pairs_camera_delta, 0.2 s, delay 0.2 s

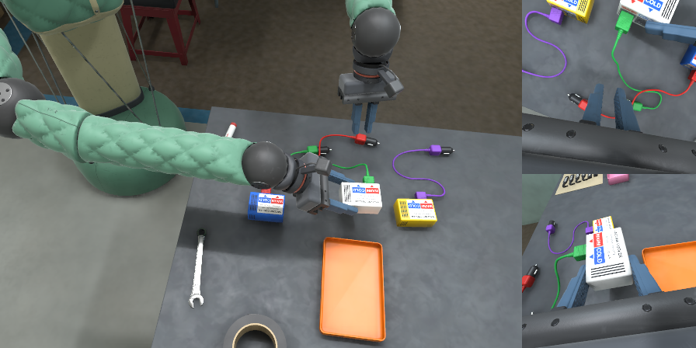R 184 47 838, 86 30 42, -4 85 -53, 55. L 222 -103 885, 4 78 63, -99 10 -6, 17. Camera 831, 0 -53 -85

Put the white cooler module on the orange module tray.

R: position x=-11 y=+72 z=-41 rotation rx=-0.3 ry=+9.4 rz=+14.6 grip=-10 | L: position x=-5 y=-51 z=+4 rotation rx=+0.0 ry=+0.0 rz=+0.1
